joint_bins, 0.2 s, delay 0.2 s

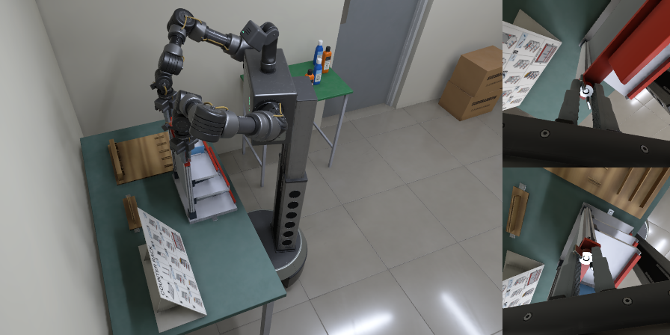R joints 120 1 -108 96 -69 28 41, 487 -12 1258, 0 0 -100, -59 -81 0, 16. L joints 132 38 -120 131 -67 22 -50, 414 257 1258, 1 0 -100, -76 -65 -1, 16. Torso joints 926. Base. Camera 320 1462 2428, -10 -69 -72, -99 12 3

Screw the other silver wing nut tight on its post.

128 129 128 128 129 128 215 0 127 128 129 128 126 128 37 1 128 128 128 128
